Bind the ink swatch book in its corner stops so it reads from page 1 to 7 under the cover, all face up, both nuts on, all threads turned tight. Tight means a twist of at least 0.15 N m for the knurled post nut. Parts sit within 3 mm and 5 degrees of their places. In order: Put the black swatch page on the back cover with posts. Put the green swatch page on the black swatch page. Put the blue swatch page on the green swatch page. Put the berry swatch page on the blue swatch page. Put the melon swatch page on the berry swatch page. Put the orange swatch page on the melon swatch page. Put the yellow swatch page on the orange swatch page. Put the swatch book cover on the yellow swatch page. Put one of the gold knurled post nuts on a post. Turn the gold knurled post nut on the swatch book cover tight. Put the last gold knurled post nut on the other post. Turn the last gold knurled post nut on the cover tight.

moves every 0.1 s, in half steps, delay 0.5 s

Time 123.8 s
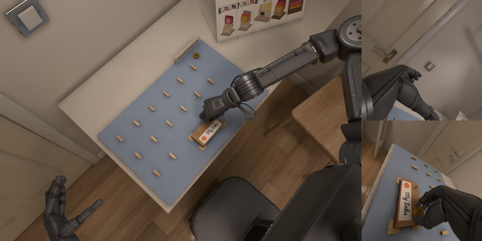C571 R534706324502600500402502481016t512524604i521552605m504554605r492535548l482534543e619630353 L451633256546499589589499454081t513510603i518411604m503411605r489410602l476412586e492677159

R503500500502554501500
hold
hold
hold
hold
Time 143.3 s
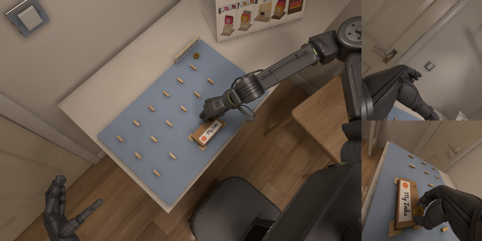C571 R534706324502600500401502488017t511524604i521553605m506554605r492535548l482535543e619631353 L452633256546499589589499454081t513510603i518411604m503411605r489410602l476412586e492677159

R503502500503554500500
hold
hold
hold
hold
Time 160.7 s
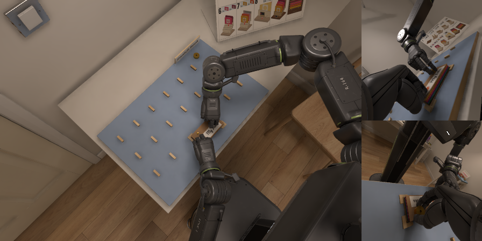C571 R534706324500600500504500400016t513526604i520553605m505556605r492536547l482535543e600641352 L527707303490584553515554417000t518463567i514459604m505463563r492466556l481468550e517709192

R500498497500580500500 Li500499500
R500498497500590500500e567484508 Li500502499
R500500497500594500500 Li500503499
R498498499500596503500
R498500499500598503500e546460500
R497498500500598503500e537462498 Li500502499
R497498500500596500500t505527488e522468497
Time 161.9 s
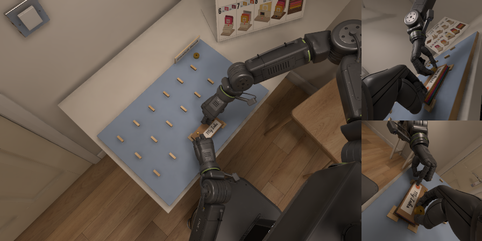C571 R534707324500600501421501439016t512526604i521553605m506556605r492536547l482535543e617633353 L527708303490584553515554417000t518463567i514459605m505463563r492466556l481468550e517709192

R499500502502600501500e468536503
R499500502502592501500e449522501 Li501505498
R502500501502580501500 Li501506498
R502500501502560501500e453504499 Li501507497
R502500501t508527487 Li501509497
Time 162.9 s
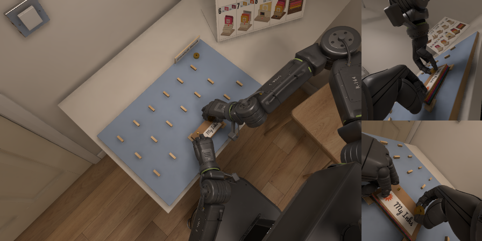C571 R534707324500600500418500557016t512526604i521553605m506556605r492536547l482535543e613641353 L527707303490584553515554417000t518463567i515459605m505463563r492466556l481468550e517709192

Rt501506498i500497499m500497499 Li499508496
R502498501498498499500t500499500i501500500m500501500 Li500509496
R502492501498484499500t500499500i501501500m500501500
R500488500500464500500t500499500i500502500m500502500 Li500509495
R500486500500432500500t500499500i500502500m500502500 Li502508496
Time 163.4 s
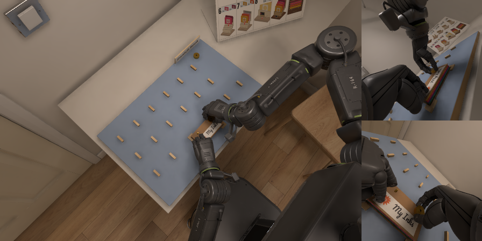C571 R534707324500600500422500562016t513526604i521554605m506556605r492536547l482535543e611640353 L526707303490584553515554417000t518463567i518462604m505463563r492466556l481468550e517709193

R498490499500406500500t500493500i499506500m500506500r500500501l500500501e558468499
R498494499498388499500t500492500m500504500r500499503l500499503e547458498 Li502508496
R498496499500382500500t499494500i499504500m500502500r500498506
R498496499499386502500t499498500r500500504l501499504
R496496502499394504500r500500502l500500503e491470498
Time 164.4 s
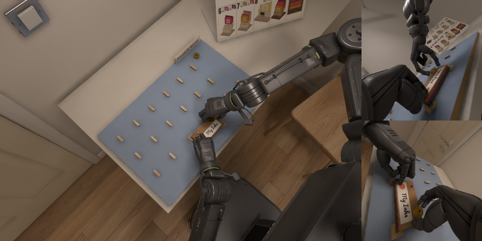C571 R535705324502600500401502487033t513516604i520562605m506563605r492534552l482534546e620632353 L527707304490584553515554417000t518463567i515464603m505463563r492466556l481468550e517709192

Ri500499500m500499500l501499501
Rt500506500i500493500m500493500l501499501 Li502507496
Rt500509500i500492500m500492500 Li501505497
Rt501509499i499496499m499496499 Li501506497
Rt500500501i499498500m500499500
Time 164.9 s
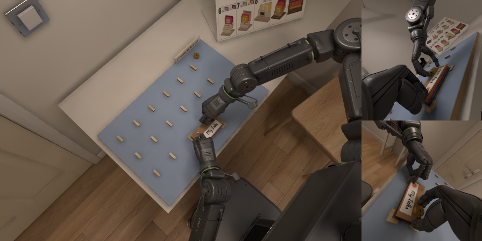C571 R534706324500600500418500443033t512516604i520562605m506562605r492534554l482534549e618633353 L527707304490584553515554417000t518463568i515464603m505463563r492466556l481468550e517709192

R501500498t500503499i499497499m500496499
Rt501514496i499491498m500491497r500500498l500500498 Li502507497
Rt503525490i498486495m499487494
Rt503526489i498486495m499486494r500500498
Rt503526489i498485495m499486494r500500498l501500498
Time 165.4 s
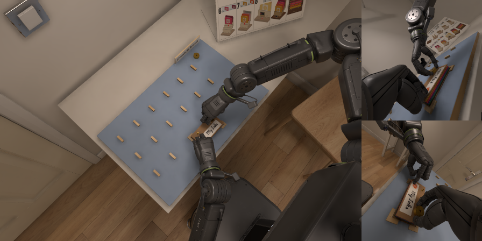C571 R534706324500600500419500442020t513523604i520556605m506556605r492534555l482533550e618633353 L527707304490584553515554417000t518463567i515463603m505463563r492466556l481468550e517709192

Rr500500498 Li501506497
Rt500520492i499488496m500488495r500500498l501500498
Rt500517494i499490497m500490496r500500498l500500498 Li501504497
Rr500500498
Rt500519493i498489496m500489496r500500498l500500498
R501498498500506500500t499517494i498490497m500490496r500500498l500501498 Li500503499
R498498499500528500500r500501498 Li501507497
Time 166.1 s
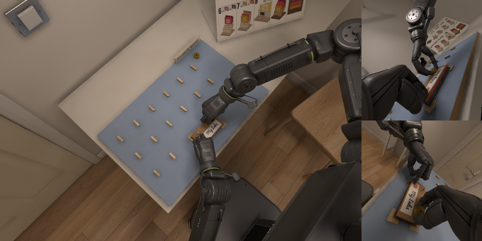C571 R534706324500600500419500442016t514526604i520554605m505555605r492534552l483533547e618633353 L527707304490584553515554417000t518463567i515463603m505463563r492466556l481468550e517709192

R498498499501554498500t500519493i498489496m500489495e513490500 Li500505498
R498498499501578498500t501522492i498487496m500487495l500501499 Li501506497
R498500499500594500500t502525490i498486495m499485494r499501499 Li501507497
R497500500499602502500t504525490 L498506499i502508497
R498500503500606503500t507525490i498488496m498484493 Li502508496
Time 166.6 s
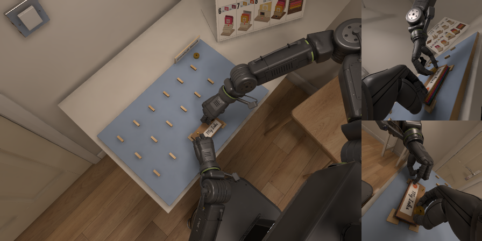C571 R534706324500600500418500443017t513525604i520554605m505555605r492534549l482534544e618633353 L527707304490584553515554417000t518463567i515462603m505463563r492466556l481468550e517709192

R498500506500608503500t509525490i498490496r500501500 Li502510495
R501500506503604502500e459534501 Li501511494
R502500504503594502500e444516500 Li502509496
R502500504502576501500
R503500502502550501500
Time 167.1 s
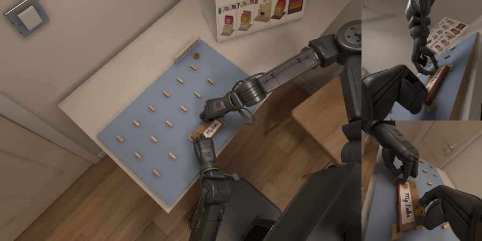C571 R534706323502600499400501496015t507526603i520551604m506556605r491535547l482535543e621635353 L527707303490584553515554417000t518463567i517462604m505463563r492466556l481468550e517709192

Rt509526489 Li502507496
Li502508496
hold
Li502507496
Rt508523491m500485494 Li501504498
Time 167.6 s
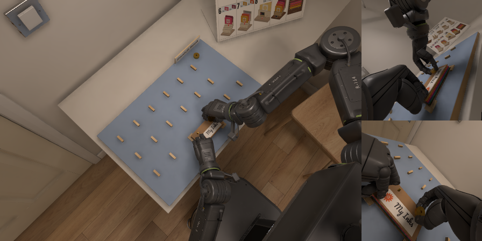C571 R534707324500600499418500557015t509526604i520551604m505555605r491536547l482535542e613641353 L527707303491584553515554417000t518463567i515466602m505463563r492466556l481468550e517709193

Rt504511497i499495499m500493498
R503498502t499500500i500501500m499500500 Li501505497
R503494502500490497500t499499500i500501500m499501500
R503490502500474497500t500499500i500502500m500501500 Li500504498
R503488502500446500500t500499500i500502500m500502500 Li501505498
R502490501500422500500t500497500i500503500m500504500
R502492501500404500500t501493500i499507500m500505500r500498502l500499501e554466499 Li501504498e501502498
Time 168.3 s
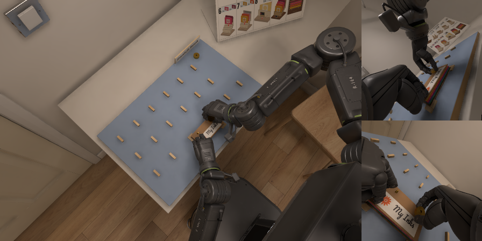C571 R534707324499600500422499562016t511525604i520551605m506556605r491536547l482535542e611641353 L527707303490584553515554417000t518463568i516465603m505463563r492466556l481468550e517709192

R500496500500394500500t502493500r500498503l500499504
R500498500500392500500t502496500r500499506 Li500503498
R500500500499394502500r500499505l501499505 Li499502499
R499502502499406502500 Li498500499
R499506502499424504500r500500502e487498500
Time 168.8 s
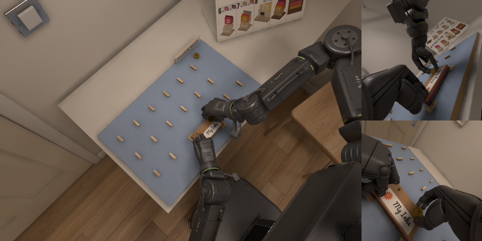C571 R534705324500600500409500542023t510522604i521556605m505559606r491536547l482535542e617639353 L527707303490584553515554417000t518463568i515466602m505463563r492466556l481468550e517709192

R497506500499448504500l500500502 Li499500500
R501506498499472502500r500500501
R501502498r500500501
Rm500498499 Li499501499
Rt501506500i500494500m500494499
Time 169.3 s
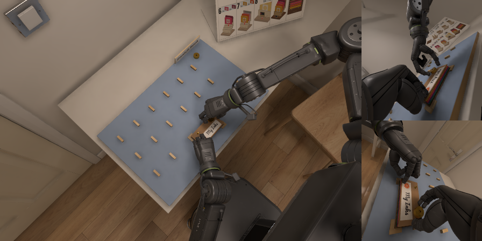C571 R535705324502600500404502471034t512516604i520562605m505563606r492534554l482533548e620631353 L527707303490584553515554417000t518463567i515465602m505463563r492466556l481468550e517709192

Rt501511500i500490500
Ri500496500m500495500
Rt500503500i500495500m500496500
Rt500497500i500499500m501496500
Rt500506498i499496499m500498499l500500499
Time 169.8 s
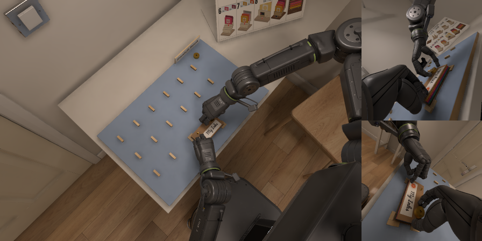C571 R534706324500600500413500450033t512516604i520562605m505562606r492534555l482533550e619633353 L527707303490584553515554417000t518463567i515465602m505463563r492466556l481468550e517709192

Rt502519494i499492497m500493497r500500498l500500498 Li500502499
Rt502521493i499490497m500491496l501500498 Li500503499
Rt501519494r500500497l501500498
Ri498490497m500490496l501500498 Li500504498
Rt500520493i498489496m499490496r500500498
Rt501523491i498488495m499488495r500500498l500500498
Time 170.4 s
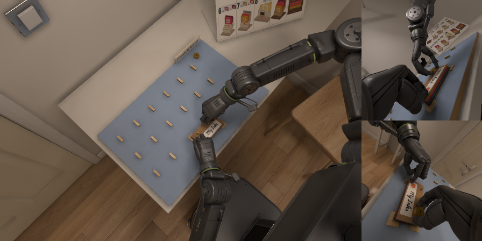C571 R534706324500600500413500450020t513522604i520554605m505556605r492534555l482533550e619633353 L527707303490584553515554417000t518463567i515465602m505463563r492466556l481468550e517709192

Rt501525490i498486495m499487495r500500498
Rt500522491i498488496m500489495r500500498l500500498
R500498500500504500500t500518493i498491497m500491496r500500498 Li501504498
R499498502500524500500t500518494r500500498l500501498
R498498499500548500500r500501498
R498500499500572500500 Li501505498
R498500499500586500500t501521492i498489496m499489496l500501499
R499500502502594501500t504524490i498489496m499488495r500501499 Li500508496
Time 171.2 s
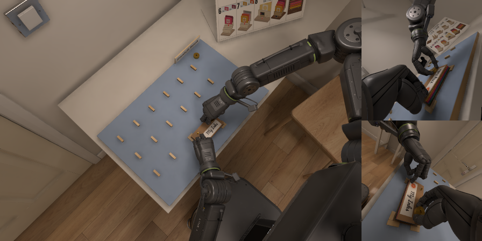C571 R534706324500600500413500450016t514525604i520553605m505555605r492534550l482533545e619633353 L527707303490584553515554417000t518463567i515465602m505463563r492466556l481468550e517709192

R499500504500598503500t506527488i498489496m499486494 Li498505497
R501500506502598504500t508526489r499501499 Li499505497
R500500507500598503500m499484493r499501500 Li501503498
R500500507502588501500t509525490e450524499
R502500507502574501500t511525489r500501500
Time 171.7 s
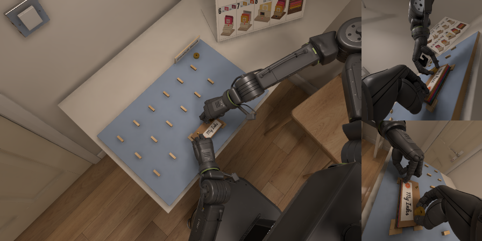C571 R534707324502600500402502481016t510525604i520551604m505555605r492534548l482534543e620632353 L526707303490584553515554417000t518463567i519466602m505463563r492466556l481468550e517709192

R502500504502548501500
Rt515525489
R504500505
R504500505501504498500
hold
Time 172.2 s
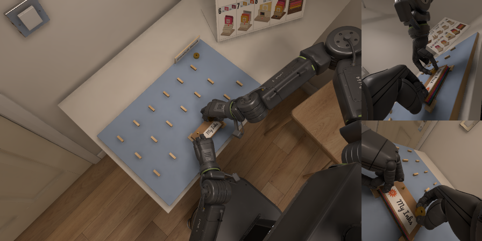C571 R534707323500600499411501545014t506527603i520550604m504556605r491536547l482535543e616641353 L527707303491584553515554417000t518463567i516466602m505463563r492466556l481468550e517709192

Rt514525490m501486494
Rt507512496i498495498m501493497 L499496494498500499500
Rt499500500i500501500m499500500 L498476483500500497500
R503498502t500499500m499501500 L490448470503498490500e477486485
R504496501t501499500i500502500m499502500 L480420454507496480500i499498501e465480476
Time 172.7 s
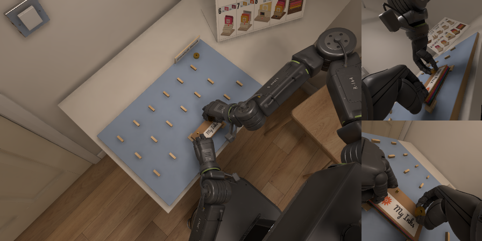C571 R534707324499600500421499562014t507526603i521550604m504555605r491536547l482535543e611642353 L527707303491584553515554417000t518463567i516467601m505463563r492466556l481468550e517709193

R506490499t501500500i500501500m500503500 L463408446511494473500i498493504e454472465
R504480498t500498500i500502500m500504500 L444406442512494464500i498492504
R501468506t503491500i500509500m500508500r500500502l500498502 L430414444515492461500
R497460520500498500500t504492501i499511500m501506500r500500503l500499504 L423422449517492458500i500498501
R492460550500490500500t504495501i499507500m501502500r500499503 L423432453517492458500
R487466583500482500500t503498500i499502500m501500500r500498505l501500502 L423436456517492458500
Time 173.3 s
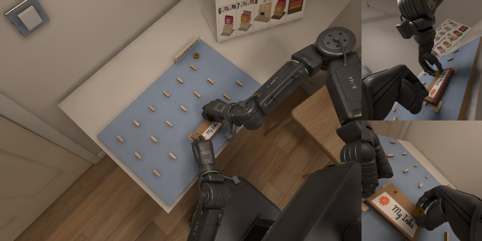C571 R534706324499600500422500562019t506523604i521553605m504557605r491536547l482535543e611642353 L525701300494584554518554418000t518463567i516469600m505463563r492466556l481468550e514708191

R483476611500472500500l500500501 L426440458517492458500
R480486628500464500500r500500503l500500501e547480498 L428444460516492457500e484470458
R480494634500458500500t501500500r500500502l500500501 L432446460516492457500e481458445
R480498634502454501500l500500501 L432446460516492457500
R480496631502454501500l500500501 L432448460516490459500
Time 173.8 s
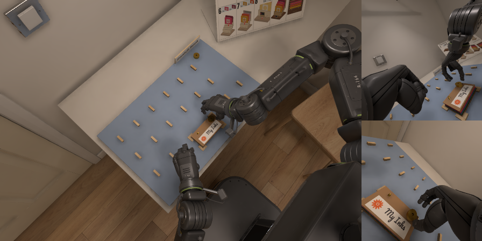C571 R533701327500600500421500561036t510515604i521564605m505564605r492536550l482534546e614639354 L513683289513577562537554425000t518463567i515460604m505463563r492466556l481468550e504700180

R480498631503452502500l500500501 L432448460516490459500
R479498633502454501500r500500501l501500501 L434448462516492459500
R479500635502454501500l501499502 L434448462517492458500
R479506633502456501500l500500501 L434448462517492458500
R480516628502460501500l500500501 L432446460517492458500
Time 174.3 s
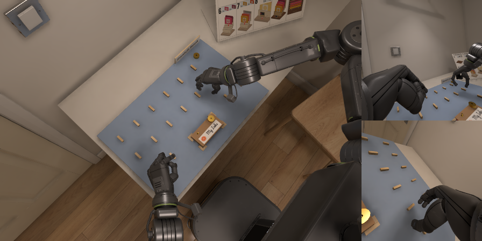C571 R529698352501600499408501540036t512515604i520564605m505564605r492534555l482533548e623634353 L498671281532563571557548433000t518463567i515460605m505463563r492466556l481468550e499691168

R483530601500468503500 L430446459517492458500
R490544568500478503500 L429444458517492458500
R496542535 L426442456516490457500
R500528513502494501500 L424436454516492457500
L418432452516492459500
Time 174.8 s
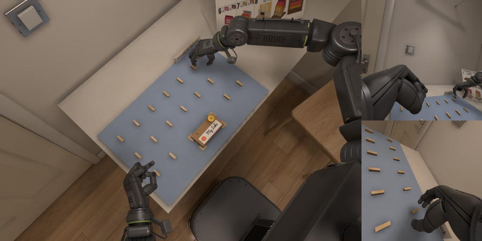C571 R525698380501600499400501509036t512515604i520564605m505564605r492534556l482533550e615638353 L484660274543543579573535441000t518463567i515460605m505463563r492466556l481468550e497683159

L415428450516492459500
L418432452514492465500
L427438457512494471500
L447454467507496480500
L472472481
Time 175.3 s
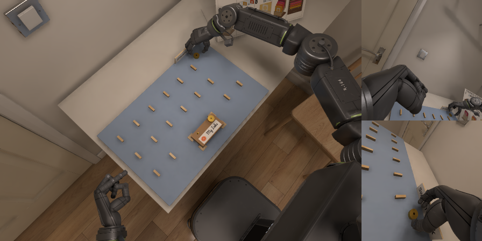C571 R522705394500600499400500494036t512515604i520564605m505564605r492534556l482533550e601647351 L469648266548520586584517449000t518463567i515460605m505463563r492466556l481468550e496679156

L489488491
hold
hold
hold
hold
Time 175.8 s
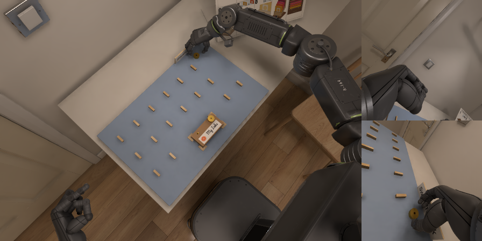C571 R522705394500600500400500493036t512515604i520564605m505564605r492534556l482533550e601647351 L453634257547501588588501453000t518463567i515460605m505463563r492466556l481468550e493676157

hold
R501498496 L506498499
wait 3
R501512498t500502500i500498500m500498500
R501526498t500504500i499498500r500500499
R501532498501500498500t500501500i500499500r500499500
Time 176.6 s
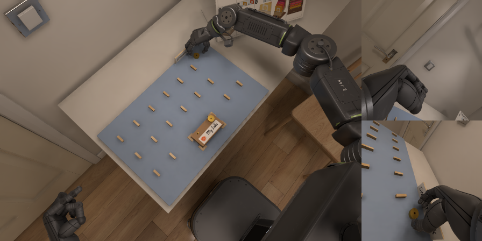C571 R522705394500600500400500493036t512515604i520564605m505564605r492534556l482533550e601647351 L452633256546499589589499454000t518463567i515460605m505463563r492466556l481468550e492675157

R501530498t500503500i500499500m500499500
R501518498t501508499i500496500m500496499r500500498l500500498
Rt501514497i499493499m500494498l501500498
Rt500497501i500501501m500502501r500500501l500500501
Rt499495501i500500501m500502501r500500502
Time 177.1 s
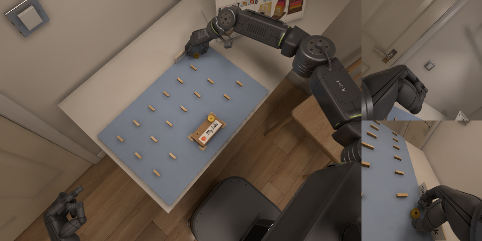C571 R522708394500600500400500493032t513517604i520562605m505562605r492534555l482533550e600648351 L452633256546499589589499454000t518463567i515460605m505463563r492466556l481468550e492675157

Ri500497500l500500501
Rt500502500i500498499m500499500
Rt501509499i500496499m499496499r500500498l500500499
Rt501514497i500495499m499494498l501500498
Rt501514496i499494499m499494498r500500497
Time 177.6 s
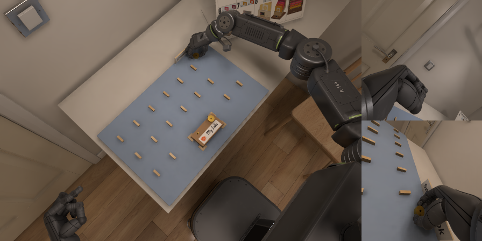C571 R522711394500600500400500493024t513522604i520559605m506558605r492534555l482533549e599650351 L452633256546499589589499454000t518463567i515460605m505463563r492466556l481468550e492675157

R503496500500500500500i499494498m500493498l501500498
R501482498500498500500r500500498l500500498
R502462494500494500500r500500498l500500498
R501440478500484500500t500507499i500497500m500495499r500500498l500500498 L502498497
R503426460500472500500r500500498e520460507
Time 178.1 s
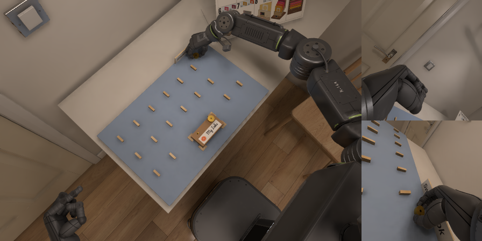C571 R522711394500600500400500493018t513526604i520555605m505556604r492534554l482533549e599650351 L452633256546499589589499454000t518463567i515460605m505463563r492466556l481468550e492675157

R503430437500462500500t500507498r500500498l500501498
R504444420500458500500t500509497i499496499r500500498
R504464410497454500500t500511497m500494498r500501498l500501498
R504480410497454500500t500512496i499495498m499493497
R503490411497452500500l500501499
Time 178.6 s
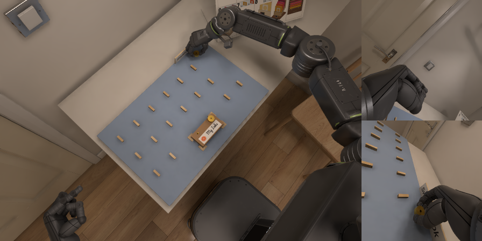C571 R522705393500600500401500488018t513525604i520555605m505556605r492533551l482533546e600648351 L452633256546499589589499454000t518463567i515460605m505463563r492466556l481468550e492675157

R502496416500452500500t500513496i499493498m500492497r500501499
R501498417500452500500
R502498418500454500500
R502500421498454499500e490498497
R504500422498454499500i500494499r499501499
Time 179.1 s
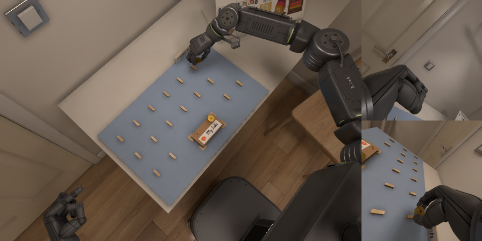C571 R522696377500600500409500459017t513526604i520554605m505556605r492534548l482534543e606643353 L452633256546499589589499454000t518463567i515460605m505463563r492466556l481468550e492675157

R503500424497452500500
R503498424497452500500
R501498423497452500500t500511497i499496499m499493498
R501498423500454500500t500509498m499494498
R501498423500454500500t500508498i499497499e471494495
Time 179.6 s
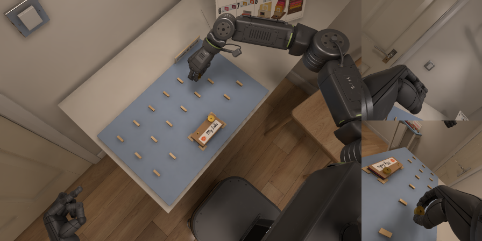C571 R522696360500600501427501432017t513525604i519554605m506556605r492535547l482535543e607643353 L452633256546499589589499454000t518463567i515460605m505463563r492466556l481468550e492675157

R502498421500454500500m500495498e464482495
R502498418500454500500t500508498i499498499e462478494
R503498414500454500500e460472492
R504502410500454500500e457482490
R502504406498454499500t501510497i500496499e454480487
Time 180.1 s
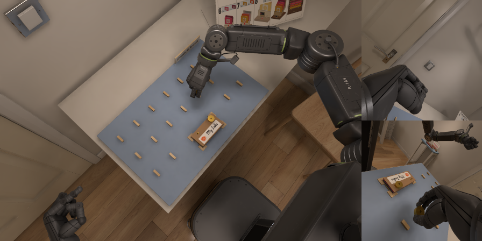C571 R522696345500600500454500411017t513525604i520554605m505556605r491536547l482535543e603644352 L452633256546499589589499454000t518463567i515460605m505463563r492466556l481468550e492675157

R503510401498456499500t501512497i500495499m500494498e450484487
R503520401498458499500t500509497i500496499e447494484
R504532420500468500500e457504484
R504538445500478500500t500510497i499496499
R504530472
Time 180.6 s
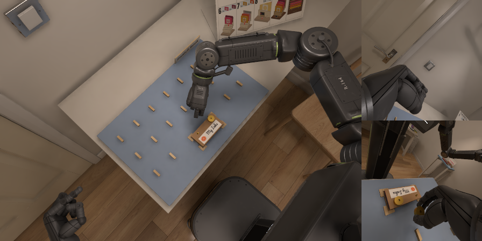C571 R522696328500600501485501401017t513525604i519554605m505556605r491536547l482535543e596639351 L452633256546499589589499454000t518463567i515460605m505463563r492466556l481468550e492675157

Rt500509498
R504504498499498502500
R503500500
hold
hold
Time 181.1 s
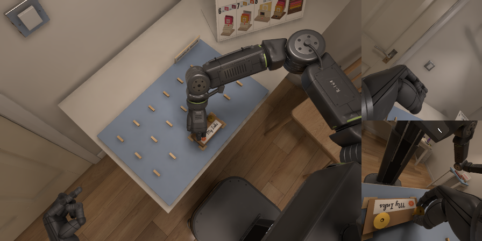C571 R522701311501600500509500400017t513525604i520554605m505556605r491536547l482535543e587638348 L452633256546499589589499454000t518463567i515460605m505463563r492466556l481468550e492675157

R500502503
R501504506i500497499m500495498
R502506504
R503506502
R503506500i499497499
R503506500
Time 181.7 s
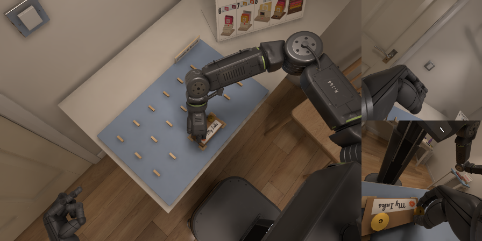C571 R522703310500600500511500401017t513525604i520554605m505555605r491536547l482535543e586640348 L452633256546499589589499454000t518463567i515460605m505463563r492466556l481468550e492675157

R503506500
hold
Rt501510497
hold
hold
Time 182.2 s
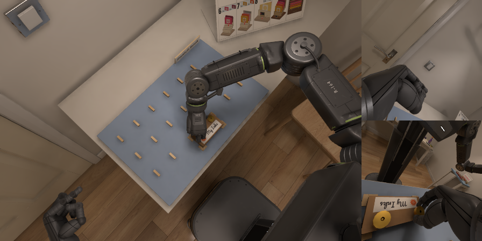C571 R522704311500600500510500401017t513525604i520554605m505556605r491536547l482535543e586640347 L452633256546499589589499454000t518463567i515460605m505463563r492466556l481468550e492675157

R503502500t500511497i499495499m500494498
R503506500500506500500m500493498
R501506498500528500500
R501502498500556500500e535492514
R501500498500582500500t501513497
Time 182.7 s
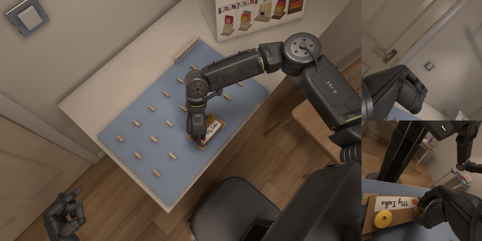C571 R522705311500600500511500401017t513525604i520554605m505556605r491536547l482535543e586641347 L452633256546499589589499454000t518463567i515460605m505463563r492466556l481468550e492675157

R501500498500600500500t501515495i500495498m499493497
R500500500499610502500t501517495i499494498m499492497e562462517
R498500499499614502500t501517494i499493498
R498498499499606502500
R498498499499594502500
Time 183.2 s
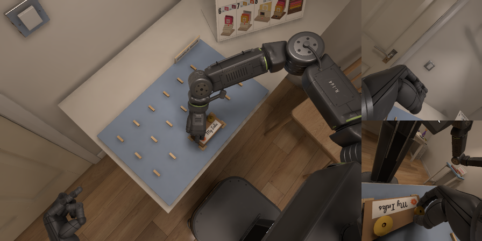C571 R522706311500600500493500400017t513525604i519553605m506555605r491536547l482535543e589641348 L452633256546499589589499454000t518463567i515460605m505463563r492466556l481468550e492675157

R500500500499586502500e499442492
R501500498499586502500e512498501
R501500498499590502500
R500500500500600503500
R500500503502608504500
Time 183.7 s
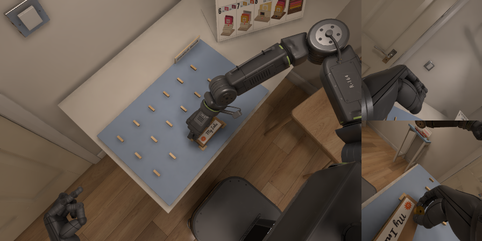C571 R522706311501600501427501432016t514525604i520553605m505555605r491536547l482535543e599632351 L452633256546499589589500454000t518463567i515460605m505463563r492466556l481468550e493675157

R500500503502614504500e471560498
R500500503500616503500e442538483
R500500503502608501500e425506480
R502500501502594501500e417486474
R502502501503564500500
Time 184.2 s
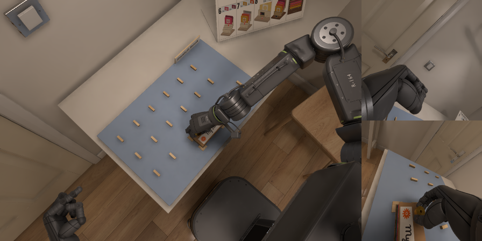C571 R522706310502600499401502488016t512525604i520553605m505555605r491536547l482535543e602631352 L452633256546499589589499454000t518463567i515460605m505463563r492466556l481468550e492675157

R503502502503536500500e461488485
L504498501
hold
hold
R503500502500500500500
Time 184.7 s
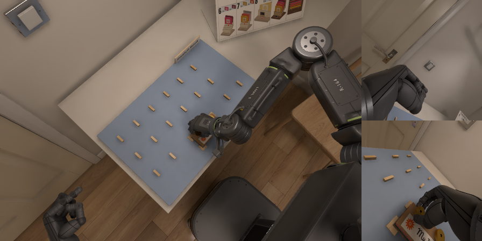C571 R522706310500600499419501558016t513525604i520553605m505555605r491536547l482535543e592637350 L452633256546499589589499454000t518463567i515460605m505463563r492466556l481468550e492675157

Rt501510497i499496499m500494498
Rt500502500i500499500m500499500e495492496
R503498500500494500500t500499500i500501500m500501500
R503492500500480500500t500499500i500502500m500502500e510476503
R503486500500456500500t500499500i500502500m500502500e533474510
R502486501500422500500t500498500i500502500m500503500e557466518
